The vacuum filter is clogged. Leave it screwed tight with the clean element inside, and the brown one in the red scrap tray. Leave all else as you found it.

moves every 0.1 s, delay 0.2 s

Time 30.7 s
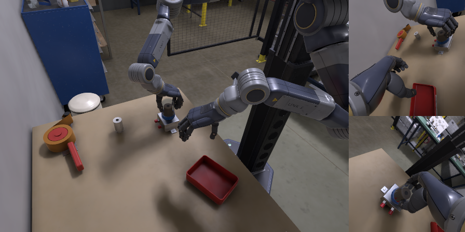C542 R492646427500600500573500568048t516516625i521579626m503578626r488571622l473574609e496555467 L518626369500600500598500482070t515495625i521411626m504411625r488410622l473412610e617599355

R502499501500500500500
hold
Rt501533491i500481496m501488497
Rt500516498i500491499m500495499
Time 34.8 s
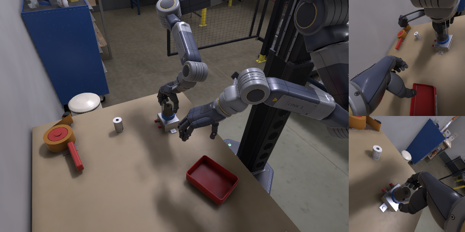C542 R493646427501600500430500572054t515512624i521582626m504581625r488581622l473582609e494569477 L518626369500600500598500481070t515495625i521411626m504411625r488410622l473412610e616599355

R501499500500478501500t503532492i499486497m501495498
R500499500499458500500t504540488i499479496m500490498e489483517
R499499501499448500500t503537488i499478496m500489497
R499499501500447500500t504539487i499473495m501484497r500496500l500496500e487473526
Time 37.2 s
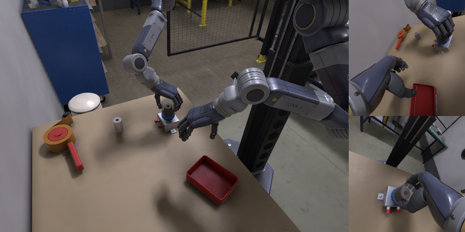C542 R492645427499600500598501517048t515516625i522579626m504579625r488573622l473575609e490553478 L518626369500600500598500482070t515495625i521411626m504411625r488410622l473412610e616600355

R502498501501464500500
Rt504539487i498478495
hold
R501500501500500500500
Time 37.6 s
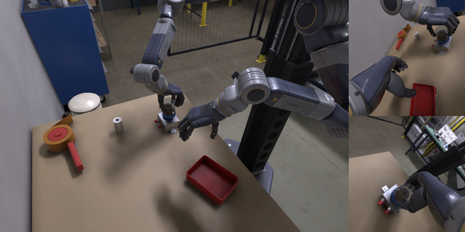C542 R492644427500600500564500577048t515517624i522580626m504579625r488573622l473575609e497554465 L518626369500600500598500481070t515495625i521411626m504411625r488410622l473412610e617599355

Rt504541486i498475495m501486497
R501496500499502500500
R501491500499506500500m501485496
R501486501500509500500
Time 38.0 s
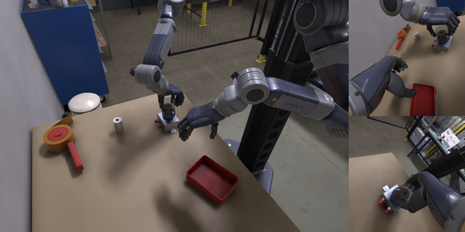C542 R492645427500600500563500578048t515518624i522581626m504580625r488573622l473575609e497554464 L518626369500600500598500481070t515495625i521411626m504411625r488410622l473412610e616599355

R501482502500512500500
R500478502500515500500
R501475501500517500500
R501473502500517500500
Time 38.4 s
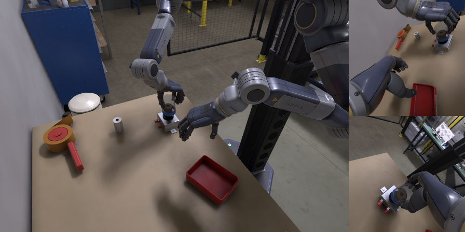C542 R492639427500600500572500569048t515518624i521581626m504580625r488573622l473575609e495551468 L518626369500600500598500481070t515495625i521411626m504411625r488410622l473412610e616599355

R501473502500518500500
R500475502500518500500
R500478504500518500500
R499485508500518500500
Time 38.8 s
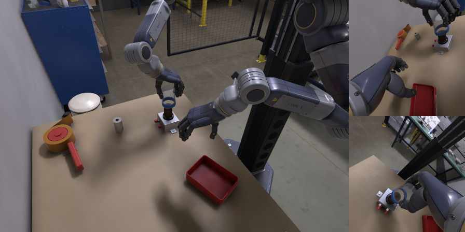C542 R492628427500600500587500548048t515518624i521581626m504580625r488573622l473575609e491544475 L518626369500600500598500481070t515495625i521411626m504411625r488410622l473412610e616599355

R499493512500518500500
R498498514499518499500
R497499515499518499500
R497500516500518500500
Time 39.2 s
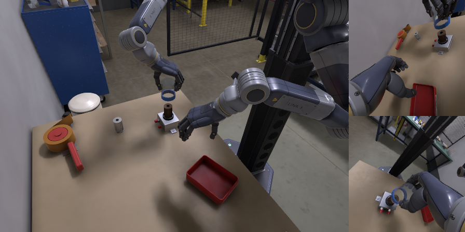C542 R492622430499600501597500523048t515518624i521581626m504580625r488573622l473575609e488540485 L518626369500600500598500481070t515495625i521411626m504411625r488410622l473412610e616599355

R498501516500518500500 Lm500501500r500501500
R498501516500517500500 L498499507
R498500515500517500500 L495499515t500499500i500501500r500502500l499497499
R498500515500518500500 L490499525500501500500t500496500r500501500
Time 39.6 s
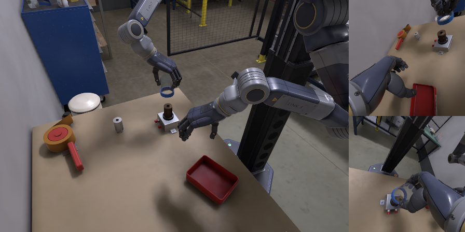C542 R490622436500600500600500495048t515518624i521581626m504580625r488573622l473575609e487538497 L518626369500600500598500481070t515495625i521411626m504411625r488410622l473412610e616599355

R497500516500518500500 L487499532t500499500m500502500r500502500l499498500
R497500516500518500500 L484499539500501500500t500495500i500503500
R498500515499518500500 L482499545t500499500i500501500l500499500e465505500
R498500515499518500500 L481499548500501500500t500495500i500502500m500501500r500501500l500501500
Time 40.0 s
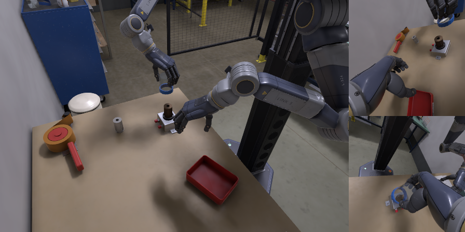C542 R489622442500600500595500469048t515518624i521581626m504580625r488573622l473575609e487536509 L514626379500600500598500481067t515493625i521412626m504412625r488411622l473412609e610602355

R498500515500518500500 L481499548t499500500m500502500r500502500
R498501515500518500500 L480499548500501501500t500496500i500502500l500502500
R498501515500517500500 L480499547t500501500i500501500l499498499
R498500515500517500500 L481501547500502500500t500496500i500502500m500501500r500502500l499498499e455498510
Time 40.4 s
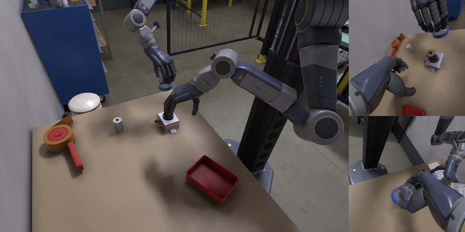C542 R488623448500600500583500444048t515518624i521581626m504580625r488573622l473575609e489534521 L505625399500600500598500480062t515490625i521414626m504414626r488413622l473414610e593604356

R498500514500517500500 L482504545t500501500m500501500l500501500e458496511
R499500509500512500500e507502518 L488503530l499498499
Re504515515 L497501512l499496498
R502499500e503526515 Ll499495498
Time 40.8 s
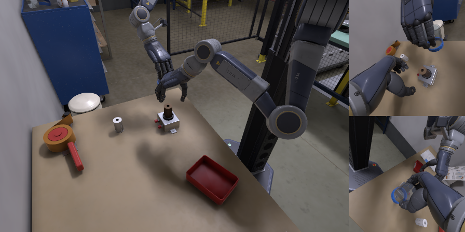C542 R486623455500600500566500424048t515518624i521581626m504580625r488573622l473575609e493531531 L497626419501600500597499478058t515488625i521415626m504415626r488415622l473417611e574604361

Re503530513
Re503530510 Lm500501500l499495498
R500500504500505500500e506521513 L498505506i500501500l499496499
R498500510500512500500e510507518 L494512516
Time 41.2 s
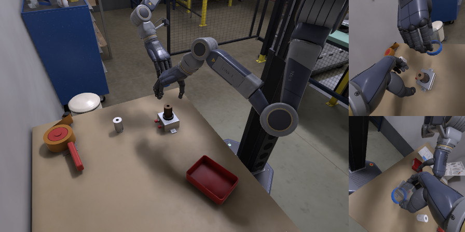C542 R486623456500600500562500422048t515518624i521581626m504580625r488573622l473575609e495540538 L495627422500600500597500478059t515490625i521416626m504415626r488416622l473417611e571604363

R498500514500517501500 L494516517l499497499
R498500515500518501500 L497515509l499497499
R498500514500517500500 L500511502
R499500513500517500500
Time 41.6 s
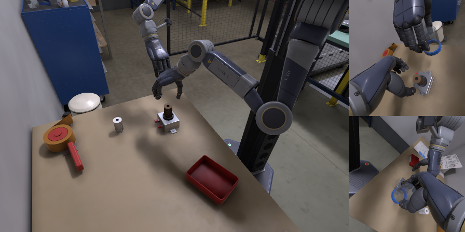C542 R485623459500600500549500413048t515518624i521581626m504580625r488573622l473575609e499544545 L493631427500600500597500477059t515490625i521417626m504416626r488416622l473416611e569605365

R499500511500516500500
R498500510500513500500
R499500508500510500500
R500500506500507500500
